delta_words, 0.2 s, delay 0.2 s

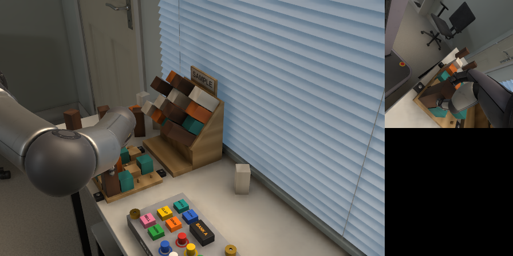R -216 577 768, 1 100 1, -52 0 85, 30, tips 13 17 104, 21 60 105, 5 60 105, -8 36 47. Base. Camera 1390, 0 51 86, 100 0 0

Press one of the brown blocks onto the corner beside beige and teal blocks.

R down 8 near 1 close 15t504536485i497481495m499483493r500500499 B500500500
